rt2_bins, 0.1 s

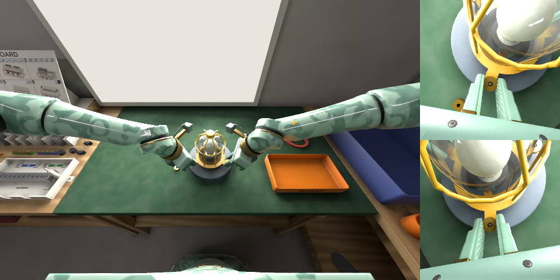R 452 -71 71, 16 41 -90, 93 -37 0, 19. L 456 71 70, 27 -33 -90, -79 -61 -1, 19. Base. Head 0 49. Camera 162 0 527, 66 0 -75, 0 -100 0

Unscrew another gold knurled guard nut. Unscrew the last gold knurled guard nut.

0 128 128 129 128 127 157 255 128 128 128 128 128 156 255 128 128 128 128 128
